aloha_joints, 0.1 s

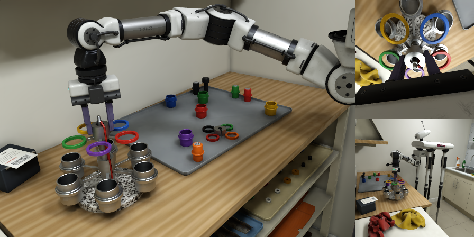R joints -11 110 -96 69 -69 92 107, 665 449 192, 0 1 -100, -46 -89 -1, 41. Torso joints 669. Base. Camera 9 853 541, 63 -65 -41, -73 -68 -5
[-0.197, 1.920, -1.671, 1.200, -1.208, 1.600, 1.866, 0.37, 0.669, 0.000, 0.000, 0.000]

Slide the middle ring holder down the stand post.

[-0.193, 1.896, -1.687, 1.218, -1.227, 1.570, 1.875, 0.26, 0.669, 0.000, 0.000, 0.000]
